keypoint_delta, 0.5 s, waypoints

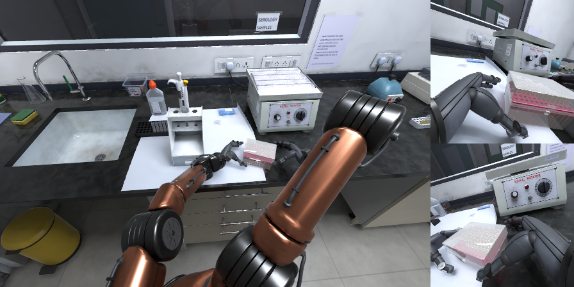R 237 555 505, -85 47 23, 28 3 96, 81, tips 13 -18 99, 18 98 100, 4 97 101, -10 98 98. L 118 585 530, 90 42 12, 8 11 -99, 81, tips 13 19 99, 17 -94 102, 3 -97 101, -11 -98 97. Camera 613, 0 70 71, 100 0 0

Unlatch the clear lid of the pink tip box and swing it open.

R491495491500507521517505516t500499500i500500499m500500500r500500500 L500500500t500500500i501497498m500499500r500500500
